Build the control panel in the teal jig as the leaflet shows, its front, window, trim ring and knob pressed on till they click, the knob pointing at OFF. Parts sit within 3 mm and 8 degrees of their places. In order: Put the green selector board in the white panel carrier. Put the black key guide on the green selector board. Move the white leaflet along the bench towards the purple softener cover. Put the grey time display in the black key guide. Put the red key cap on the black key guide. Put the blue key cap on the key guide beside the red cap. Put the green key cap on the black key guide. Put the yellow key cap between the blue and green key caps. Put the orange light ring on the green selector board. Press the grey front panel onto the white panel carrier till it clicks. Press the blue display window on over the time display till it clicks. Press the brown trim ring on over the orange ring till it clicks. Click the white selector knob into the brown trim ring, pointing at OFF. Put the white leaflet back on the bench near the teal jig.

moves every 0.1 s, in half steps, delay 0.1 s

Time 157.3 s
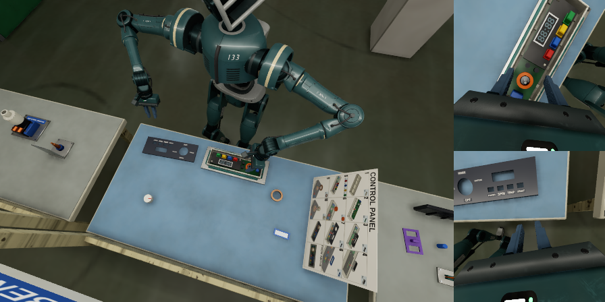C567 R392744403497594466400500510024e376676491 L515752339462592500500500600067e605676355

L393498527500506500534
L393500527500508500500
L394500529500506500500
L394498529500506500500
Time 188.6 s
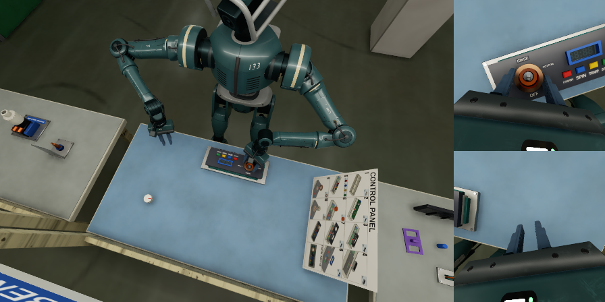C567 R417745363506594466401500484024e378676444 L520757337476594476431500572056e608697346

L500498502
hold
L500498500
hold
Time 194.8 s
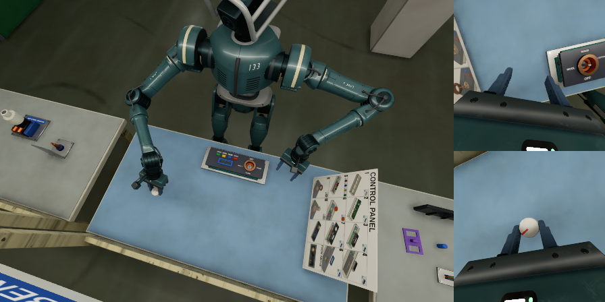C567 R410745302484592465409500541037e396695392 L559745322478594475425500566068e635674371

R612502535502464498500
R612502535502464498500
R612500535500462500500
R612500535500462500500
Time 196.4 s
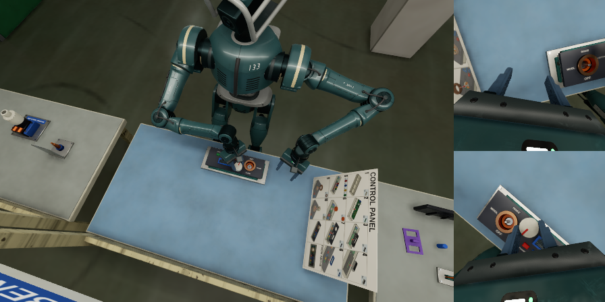C567 R508746332523593470421500439037e426703373 L559745322478594474425500566068e635674371

R551518517500492498500
R525514508
hold
hold
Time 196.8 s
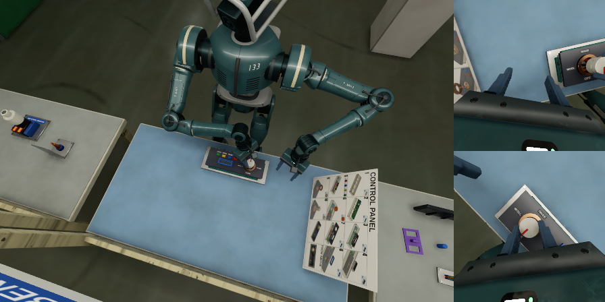C567 R520748336526593472426500432037e435705370 L559745322478594474425500566068e635674371

hold
hold
R498502500
R498504500
R500508500
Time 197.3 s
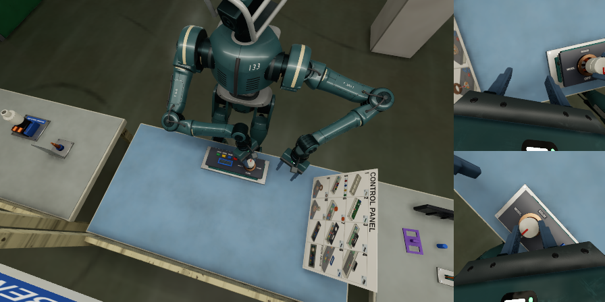C567 R520749337526593472426500432037e434706370 L559745322478594475425500566068e635674371

R500510500
R500512500
R500512500
R500512500
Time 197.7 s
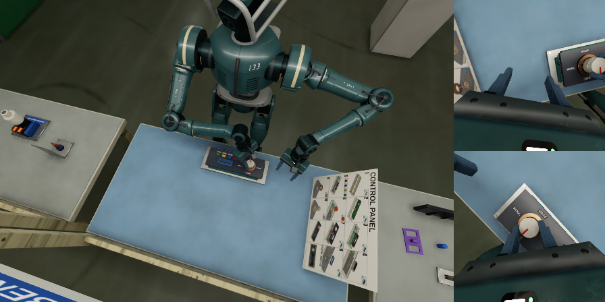C567 R520751336526592472426500432037e434706371 L559745322478594475425500566068e635674371

R500516502
R500514500
R500512500
R500508500
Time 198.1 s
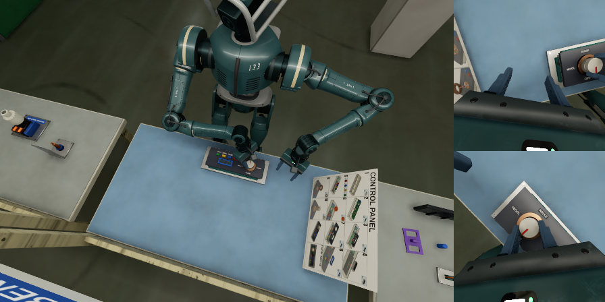C567 R520753337526593472426500432037e434707372 L559745322478594475425500566068e635674371

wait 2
R498514500
R498522502
R498526502
R498526502
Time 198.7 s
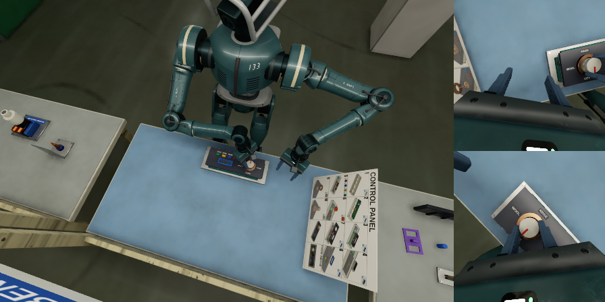C567 R520754336526592471426500432037e434708372 L559745322478594474425500566068e635674371

hold
R498528502
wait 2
R498516502
R498506500
R498500500
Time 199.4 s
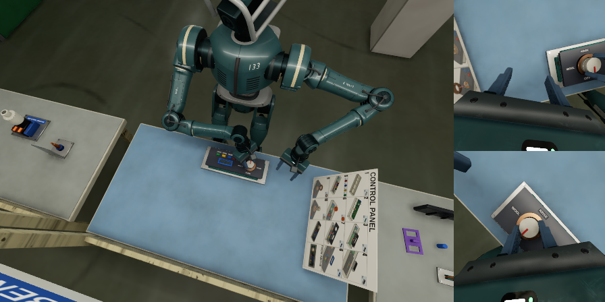C567 R520754336527592471426500432037e434708372 L559745322478594474425500566068e635674371

R498498500
R498496500
hold
hold
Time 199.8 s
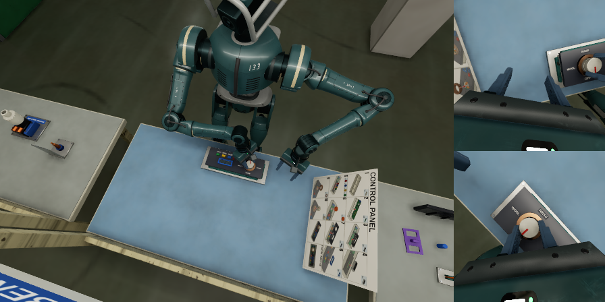C567 R519754336526592472426500432037e434708372 L559745322478594475425500566068e635674371

hold
R500500500
R500502500500500502513
hold
R500502500
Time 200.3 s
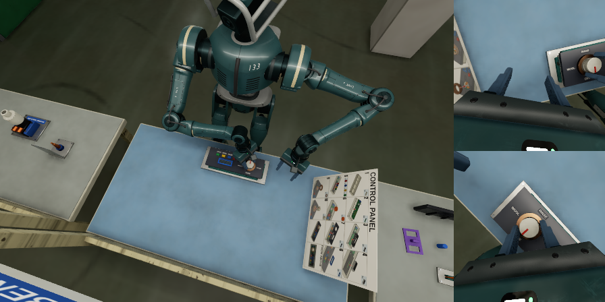C567 R519754336526593472426500432047e434708372 L559745322478594474425500566068e635674371

hold
R500498500 L502498498500500500476
R500486500 L518484493500498502500
R498474500500500498500 L537466486498494504500
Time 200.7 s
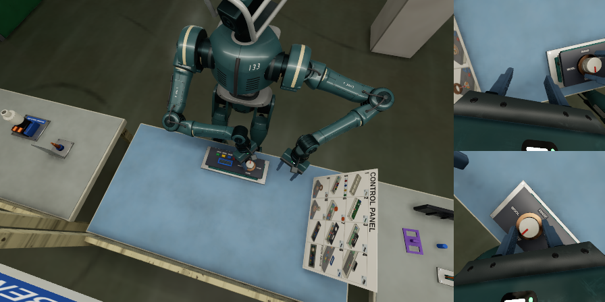C567 R519754336525593472426500432050e434708372 L559745322478594475425500566064e635674371

R498462500 L557448478498490508500
R498454500 L568436472501488510500
R502456500 L572430467501486510500
R502466500 L574432465501486510500
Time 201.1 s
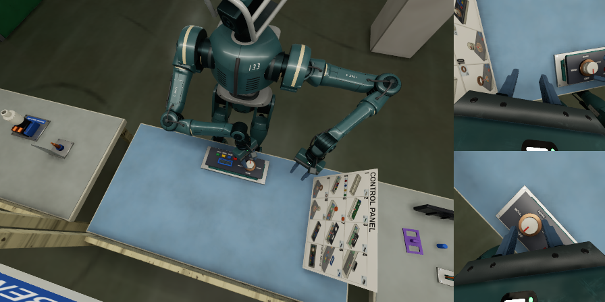C567 R519746336526592472426500432050e434705370 L570735318475593473421496561044e639666381

R500482500 L574434461499486510500e508486540
L572434457499486512500
L571436455499486512500
L573438453499484510500
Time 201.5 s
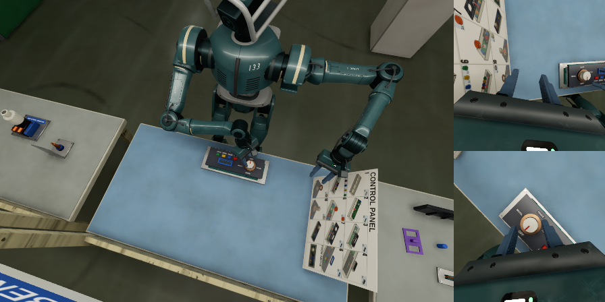C567 R519742336526592472426500432050e434703369 L587719308470590469415489551044e641663390

R500500500 L571438450499484510500
L569440446499484512500
L571444442497486512500
L573448441497486510500
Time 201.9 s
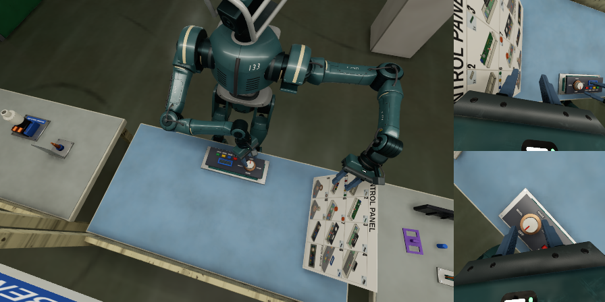C567 R519742336526592472426500432050e434703369 L602706297466587465411482541044e641663389

L572452439497486508500
L574460437497486508500
L578478435497486508500
L576494435497488508500
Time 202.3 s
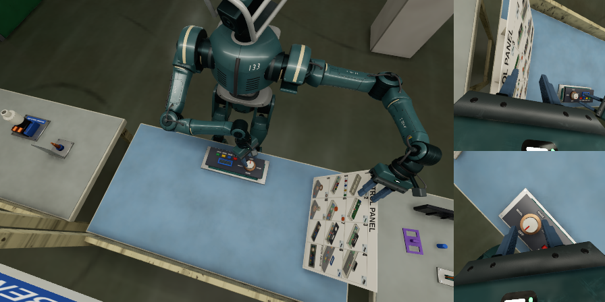C567 R519742336526592472426500432050e434703369 L618696284464584460409476533044e639665381

L563510448498490506500
L544520463498492504500
L523516481
L508508494
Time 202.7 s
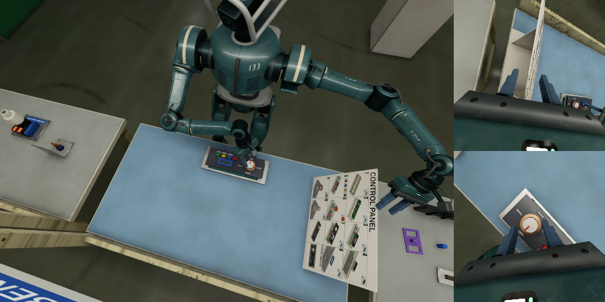C567 R519742336526592472426500432050e434703369 L629699274462582456408472527044e635668371

hold
hold
L493512488503498510486
L483524477505498520500
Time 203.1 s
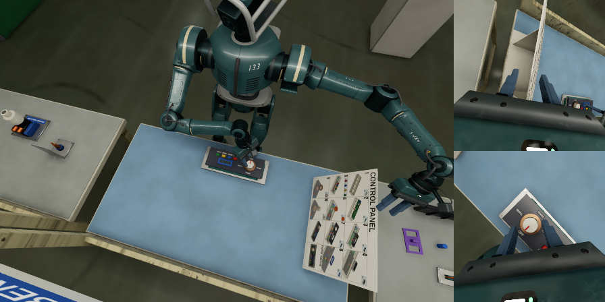C567 R519742336526592472426500432050e434703369 L630699274462581456408472527043e635668370

L472534470508500528500
L468536472508500530500e475512453
L467536478507500522500
L473532482503498512500
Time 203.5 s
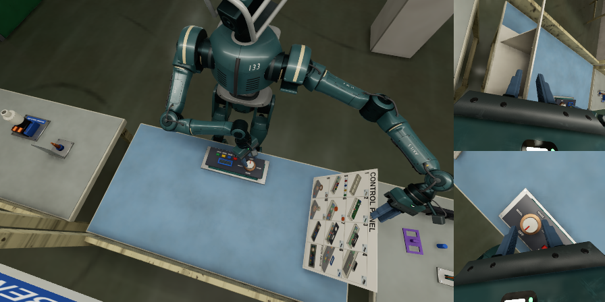C567 R519742336526592472426500432050e434703369 L624706268447575460415453524030e631671362

L483522489
hold
hold
L500500502500500500470
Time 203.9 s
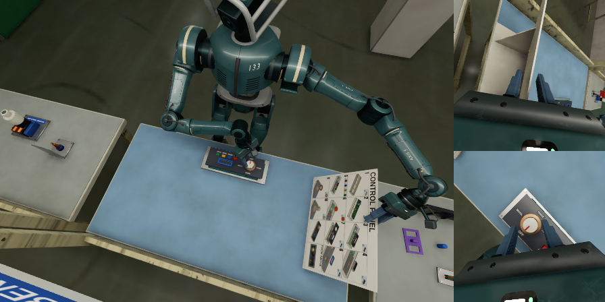C567 R519742336526592472426500432050e434703369 L621710266445574460416450523030e629673360

hold
hold
hold
hold
